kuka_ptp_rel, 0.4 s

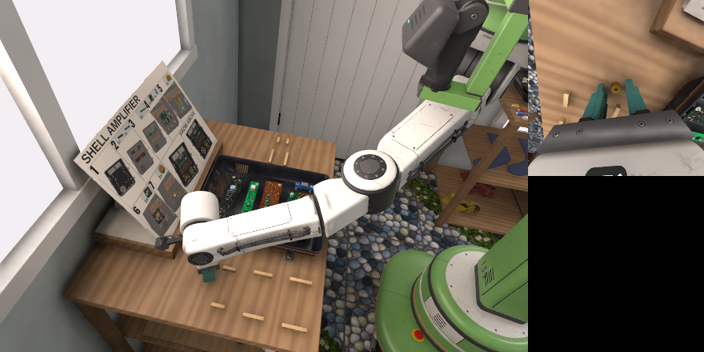R joints -69 74 97 38 -85 -74 170, 779 451 16, 0 0 -100, 64 -77 0, 34. Torso joints 421. Base. Camera 548 789 778, 21 -66 -72, -93 -37 7

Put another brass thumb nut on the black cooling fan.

GRIP(8.5)
